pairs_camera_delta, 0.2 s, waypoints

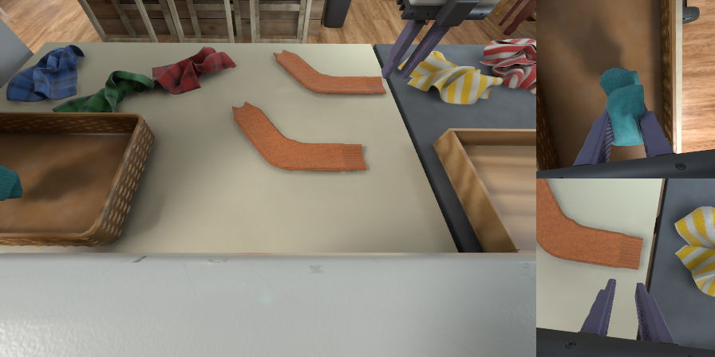R 275 -231 456, 0 35 94, 100 0 0, 30. L -488 -1 321, 0 50 86, 5 86 -50, 33. Base. Head 0 60. Camera 1145, 0 -50 -87

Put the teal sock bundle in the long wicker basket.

R: position x=+0 y=+0 z=-1 rotation rx=-0.3 ry=+0.1 rz=+0.0 | L: position x=-29 y=+25 z=+29 rotation rx=+0.0 ry=-0.9 rz=-0.7 grip=-1 | base forward=+0 left=+0 turn_left=+0.0
